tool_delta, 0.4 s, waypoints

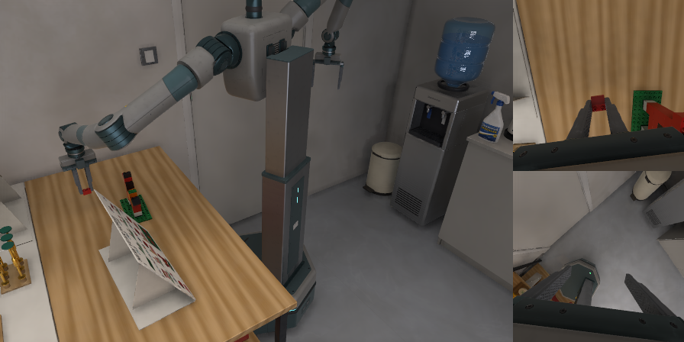R 362 704 1976, 0 100 0, 96 0 -26, 128. L -714 920 1330, -1 100 -1, 81 2 59, 30. Base. Camera 1030, 0 53 85, 100 0 0

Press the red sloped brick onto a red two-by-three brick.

R500500500 L471612426499500512490 B500500500
